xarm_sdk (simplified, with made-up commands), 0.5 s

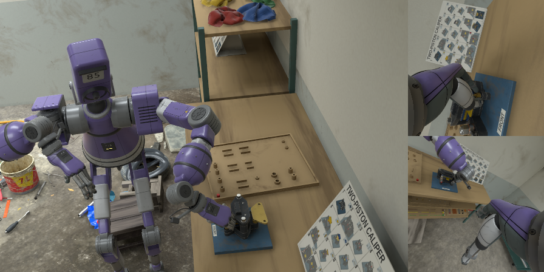R 481 -54 1089, 0 1 -100, 67 74 1, 96, tips 15 -12 123, 21 106 124, 4 106 125, -13 107 122. L 571 398 896, -37 34 -87, -62 -78 -4, 8, tips 16 -30 124, 15 -63 125, 7 -44 71, -10 -40 64. Base. Camera 1687 238 2014, -83 8 -55, 15 99 -7
right.set_servo_cartesian([481.1, -54.3, 1089.4, 179.7, -0.2, 137.7])
right.set_gripper_position(850)
right.move_thumb(15.0, -12.0, 123.1)
right.move_index(21.1, 105.6, 124.2)
right.move_middle(4.0, 106.3, 125.3)
right.move_ring(-12.5, 106.7, 121.6)
left.set_servo_cartesian([571.1, 398.0, 895.9, -177.4, 29.9, -37.0])
left.set_gripper_position(75)
left.move_thumb(15.5, -30.0, 124.2)
left.move_index(15.2, -62.5, 125.4)
left.move_middle(6.8, -44.4, 71.1)
left.move_ring(-9.8, -39.9, 63.7)
base.move(0.0, 0.0, 0.0)

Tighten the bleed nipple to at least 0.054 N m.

right.set_servo_cartesian([481.4, -54.5, 1089.2, 179.7, -0.2, 137.6])
left.set_servo_cartesian([570.6, 399.0, 895.8, -176.3, 30.3, -38.8])
left.set_gripper_position(4)
left.move_thumb(15.3, -36.5, 123.4)
left.move_index(16.0, -54.9, 124.6)
left.move_middle(5.8, -43.2, 74.1)
left.move_ring(-9.8, -39.9, 64.9)
base.move(0.1, 0.0, 0.0)
